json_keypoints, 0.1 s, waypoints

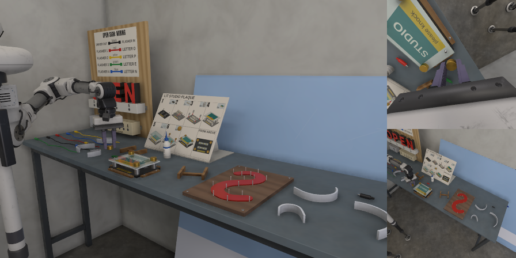R 494 -257 93, 1 1 -100, -76 65 0, 24. Base. Camera -462 -1050 406, 90 39 -21, 40 -92 -2
{"arm": {"points": [492.8, -258.7, 213.4, 510.7, -271.4, 93.4, 477.4, -242.7, 93.4]}, "base": [0.0, 0.0, 0.000]}

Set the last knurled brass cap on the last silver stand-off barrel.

{"arm": {"points": [492.0, -274.4, 201.5, 500.9, -280.5, 81.6, 485.1, -268.3, 81.5]}, "base": [-0.3, -0.3, 0.000]}
